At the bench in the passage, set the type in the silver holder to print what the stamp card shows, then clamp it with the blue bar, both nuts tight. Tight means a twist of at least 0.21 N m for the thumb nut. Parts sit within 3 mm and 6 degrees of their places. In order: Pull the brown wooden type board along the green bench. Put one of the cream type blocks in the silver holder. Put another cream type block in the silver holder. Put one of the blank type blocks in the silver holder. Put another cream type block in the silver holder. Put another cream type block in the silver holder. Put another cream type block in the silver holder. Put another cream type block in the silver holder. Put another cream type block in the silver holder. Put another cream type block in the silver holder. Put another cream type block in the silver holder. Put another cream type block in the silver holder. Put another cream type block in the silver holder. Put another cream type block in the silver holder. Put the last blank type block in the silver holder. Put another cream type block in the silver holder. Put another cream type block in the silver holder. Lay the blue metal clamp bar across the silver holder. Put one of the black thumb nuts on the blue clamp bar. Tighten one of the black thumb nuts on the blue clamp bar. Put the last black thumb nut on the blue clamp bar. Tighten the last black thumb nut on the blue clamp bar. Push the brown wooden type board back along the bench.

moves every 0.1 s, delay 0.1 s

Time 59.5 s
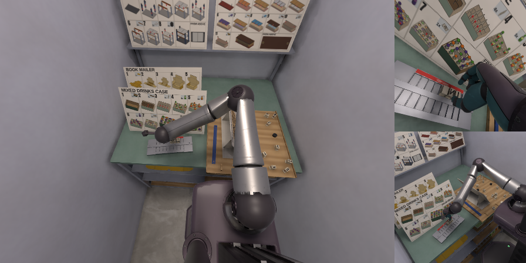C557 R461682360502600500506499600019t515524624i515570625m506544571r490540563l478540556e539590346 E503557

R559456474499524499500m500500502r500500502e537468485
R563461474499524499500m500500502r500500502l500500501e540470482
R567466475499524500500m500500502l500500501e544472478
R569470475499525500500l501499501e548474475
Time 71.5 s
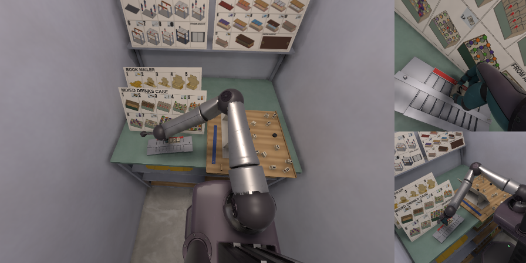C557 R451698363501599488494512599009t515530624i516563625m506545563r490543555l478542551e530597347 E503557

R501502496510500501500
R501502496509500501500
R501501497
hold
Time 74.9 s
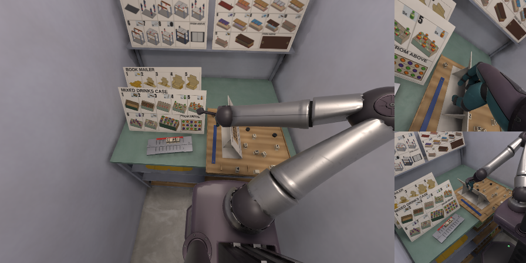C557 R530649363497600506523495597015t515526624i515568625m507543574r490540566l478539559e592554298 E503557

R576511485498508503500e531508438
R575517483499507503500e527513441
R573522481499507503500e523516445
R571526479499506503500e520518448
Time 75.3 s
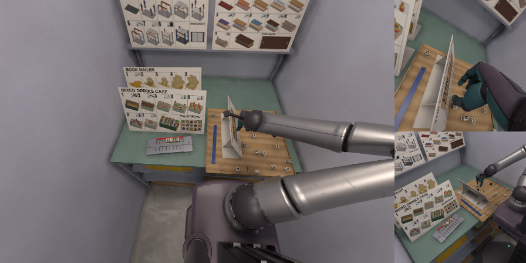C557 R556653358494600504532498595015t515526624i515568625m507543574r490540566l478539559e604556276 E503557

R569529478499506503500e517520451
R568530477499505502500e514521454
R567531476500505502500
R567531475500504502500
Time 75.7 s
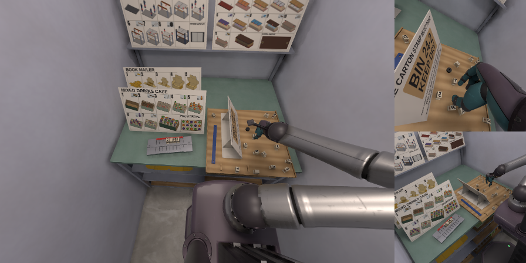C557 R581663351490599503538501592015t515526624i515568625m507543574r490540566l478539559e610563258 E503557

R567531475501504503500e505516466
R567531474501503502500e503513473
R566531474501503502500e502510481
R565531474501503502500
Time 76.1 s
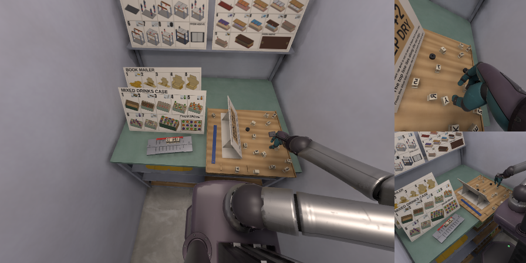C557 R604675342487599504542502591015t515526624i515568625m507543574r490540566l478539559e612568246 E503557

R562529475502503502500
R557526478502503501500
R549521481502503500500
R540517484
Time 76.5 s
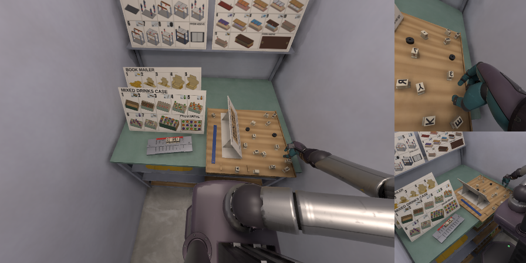C557 R625685334485599507545501589015t515526624i515568625m507543574r490540566l478539559e612567249 E503557

R529512487501502500500
R519509491500502500500
R510505495500502500500
hold
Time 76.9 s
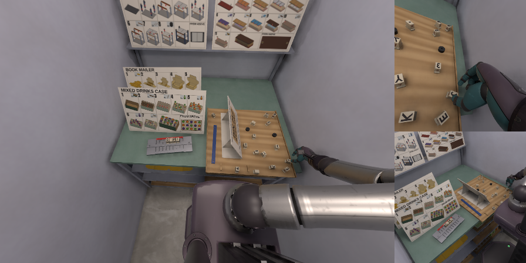C557 R636690330485598508547500588015t515526624i515568625m507543574r490540566l478539559e612565257 E503557

R501500499
hold
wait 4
R497500500
hold
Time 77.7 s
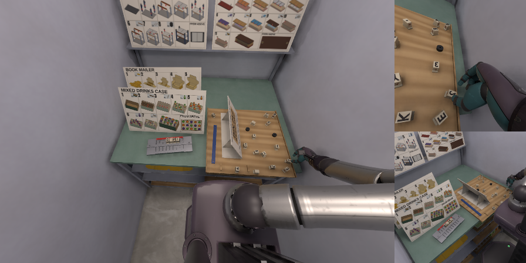C557 R637690330485599508548500588015t515526624i515568625m507543574r490540566l478539559e612566257 E503557

hold
hold
R498507500500495500500
R497516500500491500500
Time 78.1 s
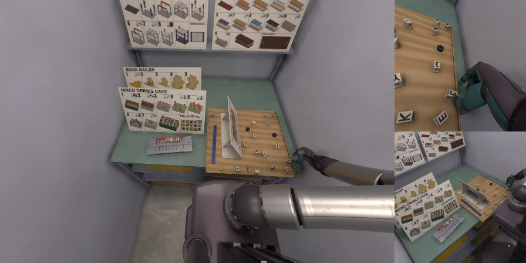C557 R636690330485599508548500588015t515526624i515568625m507543574r490540566l478539559e612566257 E503557

R497522500500490500500e509514517
R498523500500493500500
R499518499
R499513499
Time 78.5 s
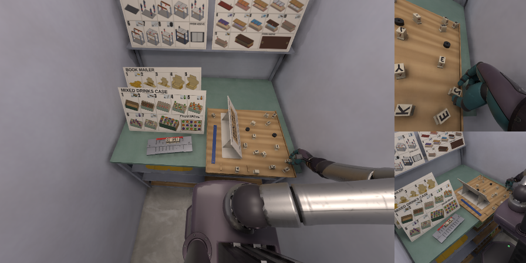C557 R636698330484598506539500592015t515526624i515568625m507543574r490540566l478539559e615570261 E503557

R499507499
hold
hold
hold
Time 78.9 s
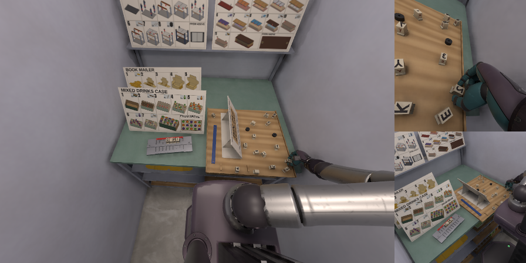C557 R636700330484599506538500592015t515526624i515568625m507543574r490540566l478539559e617574260 E503557

hold
Rt499510500i500495500
hold
Rt500504500i501494500
hold
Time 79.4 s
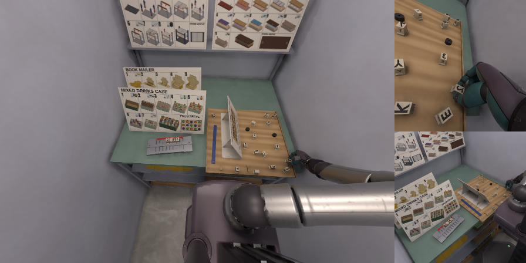C557 R636700330484599506538500592006t514533624i515564626m507543574r490540566l478539559e617574260 E503557

Rt501505498i501492498r500500499
Rt502514496i502488496m500500497r500500497l501501498
Rt502520493i502483493
Rm500500497r500500497l501501497
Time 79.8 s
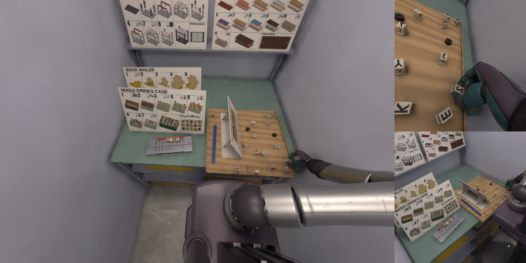C557 R636700330484599506538500592004t515533624i516561625m507543572r490540564l479539558e617574260 E503557

R499497500m500500497r500500497
R499493500i503483494m500500497l500500498
R499487500m500500497r500500497l500500498
R499480500
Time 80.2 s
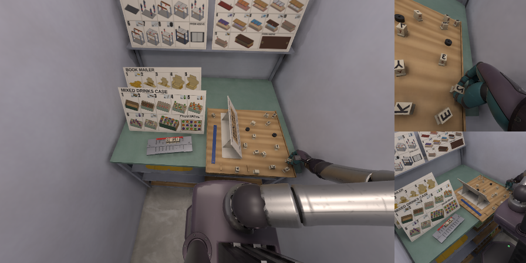C557 R635699330484598506538500592004t515534624i515562625m507544569r491540561l479540555e616573260 E503557

R499477500m500500497r500500497l500501498
R499476500
R499481499m500500497r499501498l500501498
hold
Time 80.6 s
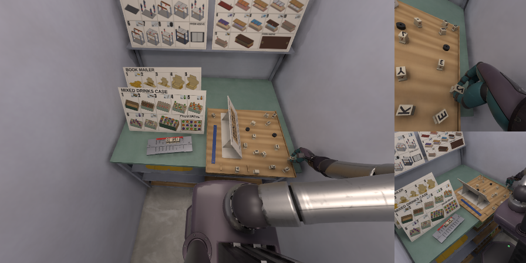C557 R636692330484599506539500592004t515534624i516562625m507544566r491540558l479541553e612566263 E503557

Rm500501498l500501498
Rr500501499
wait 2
R498493500500501500500r500502499
R495486501500503500500
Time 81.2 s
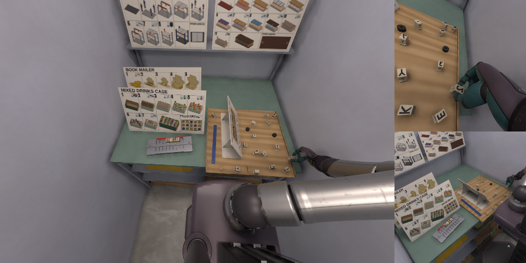C557 R636690330484598506538500592004t515534624i516562625m507545563r490541556l478542551e611563264 E503557

R487475505499506500500
R476466509499508501500
R463457515498509501500
R451454520497509501500
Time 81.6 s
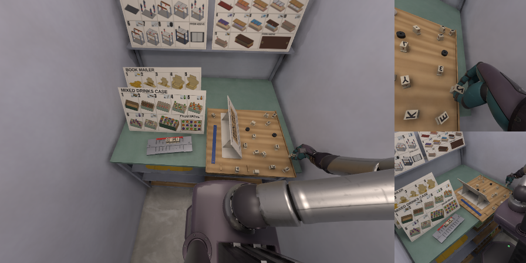C557 R632683331484599507544501590004t515534624i516562625m507545563r490543556l478542551e606557264 E503557

R441455524496508501500
R438460525495507501500e445458523
R442467523496505501500e441462532
R448474520497504500500e437467537
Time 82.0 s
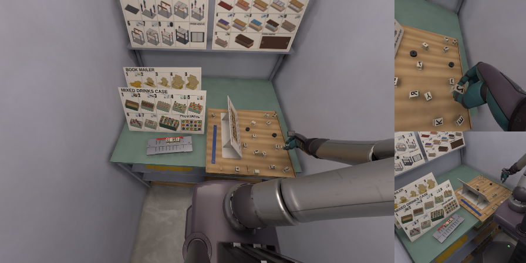C557 R614667339483599504553505585004t515534624i516562625m507545563r490543556l478542551e590542267 E503557

R454478518498504500500e436473535
R460481516498504500500e441480529
R466485513498504500500e449486522
R470488511498503501500e455491517
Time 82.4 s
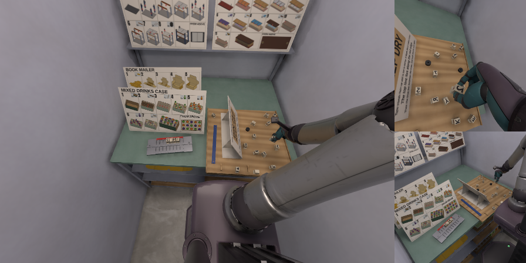C557 R597659345484599502557508582004t515534624i516562625m507545563r490543556l478542551e568532278 E503557

R471489511498503501500e457493514
R471489511498503501500e457495512
R471490511499503500500e458496509
R471490510499503500500e459498507
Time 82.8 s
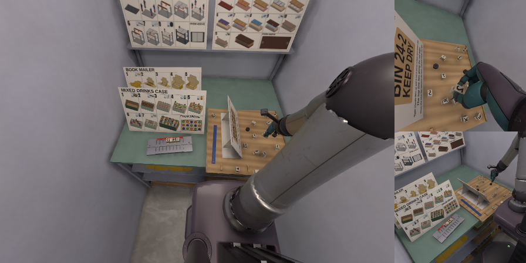C557 R587654349483599500560510579004t515534624i516562625m507545563r490543556l478542551e553529283 E503557

R471491510499504500500e460499505
R471490511499504500500e461500504
R471491511499504500500e462501503
R468491512499504500500e461502501
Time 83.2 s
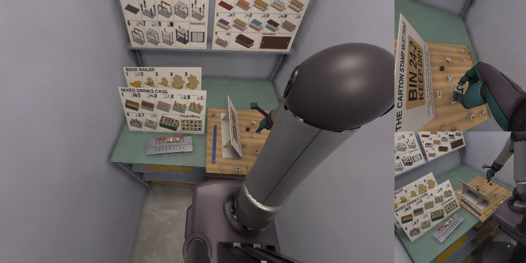C557 R577651353483599499564511576004t515534624i516562625m507545563r490543556l478542551e539528285 E503557

R465491513498505500500e460504500
R463491514498506500500e459505498
R460491514498506500500e459507497
R449491518499508499500e454510494
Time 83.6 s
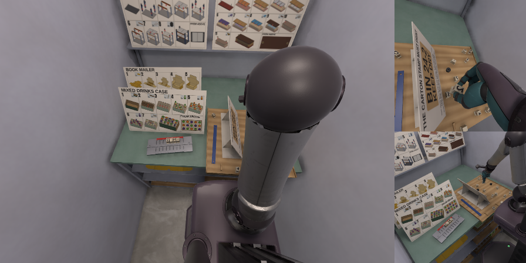C557 R565648358483599498568513572004t515534624i516562625m507545563r490543556l478542551e525530285 E503557

R438491521499510499500e445515494
R429492523499512498500
R425494523498513499500
R423497521498513499500
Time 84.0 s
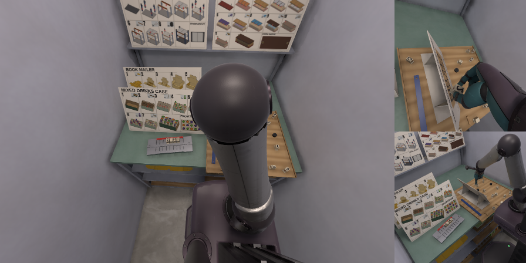C557 R545645365485599498576513564004t515534624i516562625m507545563r490543556l478542551e507534283 E503557

R423500520499514499500
R423504517499514498500
R423507514499514498500
R422511510499513498500
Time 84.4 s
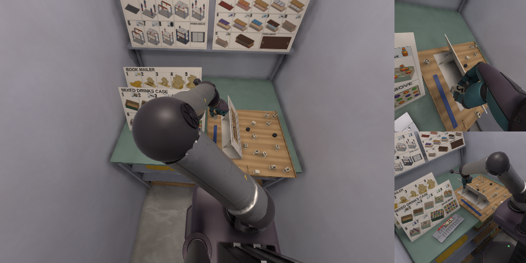C557 R518645372487599499586512550004t515534624i516562625m507545563r490543556l478542551e486547281 E503557

R423514506499513498500
R423517502500512498500
R424520498500512497500
R425524493500511497500
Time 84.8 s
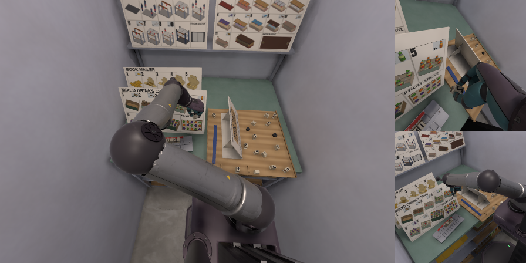C557 R491650375490600500593509535004t515534624i516562625m507545563r490543556l478542551e472561280 E503557

R427527489500510497500
R429530485501509497500
R432534482501508497500
R435539480501508497500
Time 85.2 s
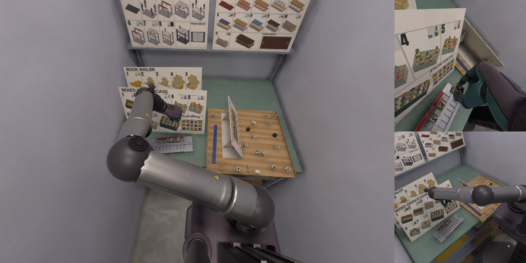C557 R465659372495600502597504523004t515534624i516562625m507545563r490543556l478542551e463576281 E503557

R440543479501507497500e485552510
R449545480500507498500e489552511
R459545482500506498500e494548513
R472541487500505499500e498540514
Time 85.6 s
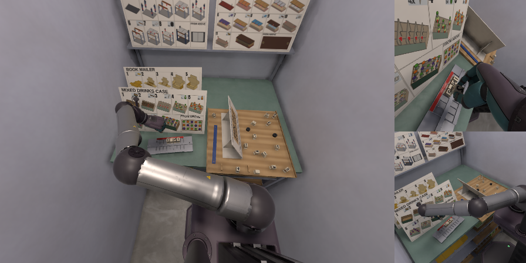C557 R443674365500600503599500514004t515534624i516562625m507545563r490543556l478542551e457594283 E503557

R483535491
R492526495500502500500
R497517497
R499509498
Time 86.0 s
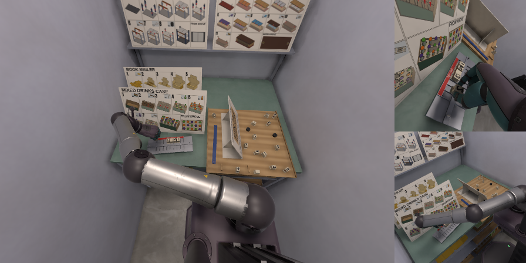C557 R435687361502600503600498509004t515534624i516562625m507545563r490543556l478542551e457606287 E503557

hold
R501500499
hold
hold
hold
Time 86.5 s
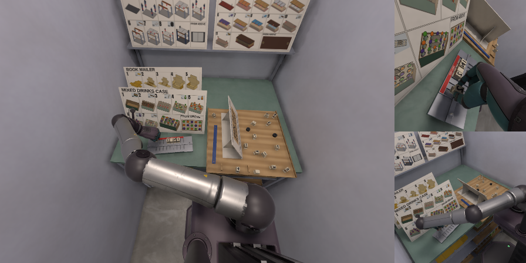C557 R435689361501600503600498509004t515534624i516562625m507545563r490543556l478542551e457608288 E503557

hold
R503498499
hold
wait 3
R501507499500501500500
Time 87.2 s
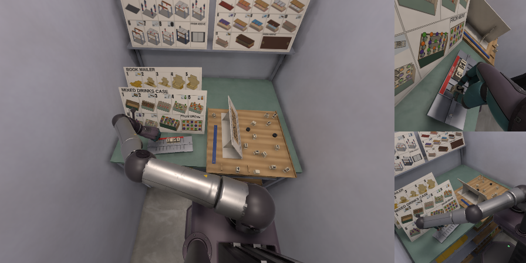C557 R435689361501600503600498509004t515534624i516562625m507545563r490543556l478542551e457607288 E503557

R501514499
R501518499
R501516499
R501511499
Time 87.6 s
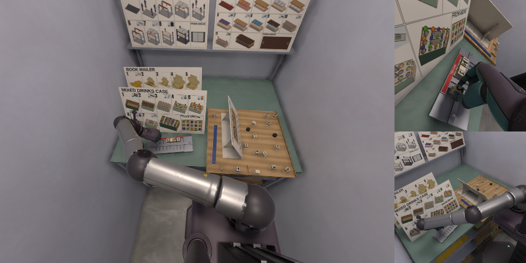C557 R435694361502600503600498508004t515534624i516562625m507545563r490543556l478542551e457610289 E503557

R501508499
R501506499
R501504499
R501502500
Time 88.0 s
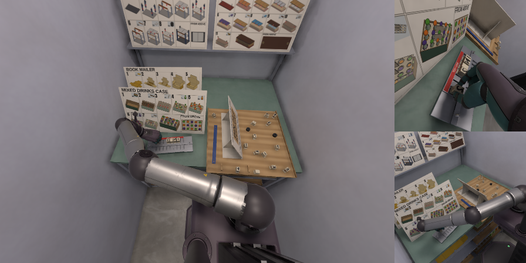C557 R435697361502600503600498508004t515534624i516562625m507545563r490543556l478542551e457612290 E503557

R501501501501500500500
R501501500503500500500
R501502499506500501500
R501502496509500501500
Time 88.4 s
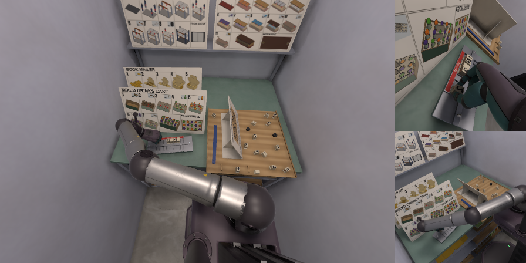C557 R435698362502600505600498508004t515534624i516562625m507545563r490543556l478542551e457613290 E503557

R501501495510500501500
R501501495509500501500
R502501497506500501500
R501500498
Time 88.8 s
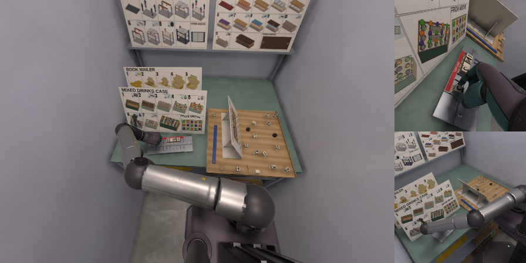C557 R435699361500599516600498508004t515535624i516562625m507545563r490543556l478542551e455613284 E503557

hold
hold
Rt501509497i501491497
Rt500499500i500499500
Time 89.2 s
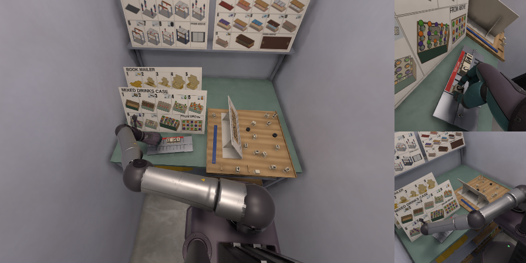C557 R435699361500598517600499508004t515534624i516562625m507545563r490543556l478542551e455612282 E503557

Rt500498500i500502500
Rt500498500i500502500
hold
Ri500501500
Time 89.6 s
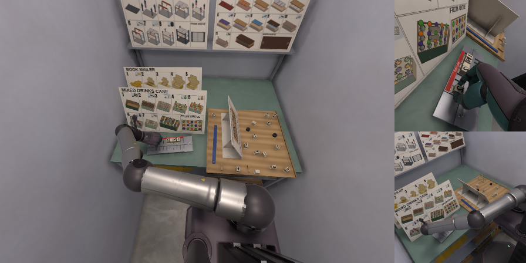C557 R435699361500599517600499508008t515532624i515564625m507545563r490543556l478542551e455612282 E503557

R502496499
R502491499
R502480499500501500500t500493500i500505500m500499504r500499504l500499503
R503467499500502500500t501492500m500500506
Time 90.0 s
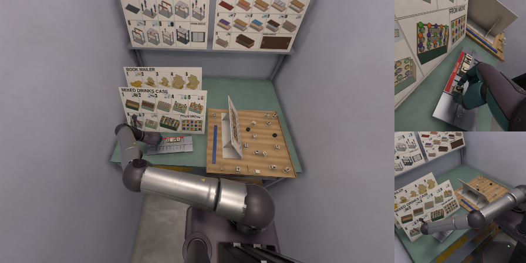C557 R435698361500599517600499508009t515532624i515565625m507545563r490543556l478542551e455612282 E503557

R511454502500504500500m499500506r500498507l501498506
R524445506500506500500t500497501m499500506l500499503e502466493
R540445510500508500500m500500502r500501503
R553450513500508500500t500499500m500500502r500500502l500500502
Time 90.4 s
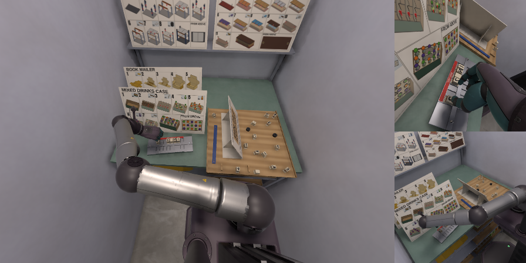C557 R440682362501599517600499502019t515524624i515570625m506544571r490541563l478540556e455602280 E503557

R562458515499508500500m500500502r500500502
R567465517499507500500
R569470517499507500500m500500502r500499501l500500501
R571473518499507500500r500499501l500500501e510478512
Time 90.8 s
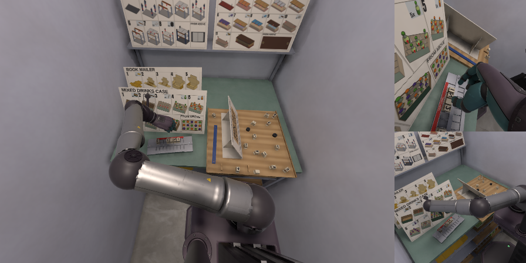C557 R461668368502599516600500493019t515523624i515570625m506544573r490541565l478540558e458589279 E503557

R572476517499507500500
R573478517499507500500
R573479516499507500500l501499501
R574480515499508500500
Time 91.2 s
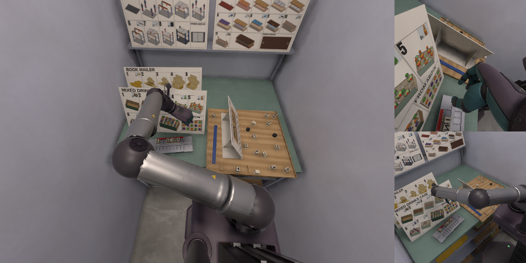C557 R486660375502599514599500485019t515523624i515570625m506544574r490540566l478540559e462581284 E503557

R574481514499508500500
R574483514498508501500
R575485514498509501500
R576487513498509501500e523495537
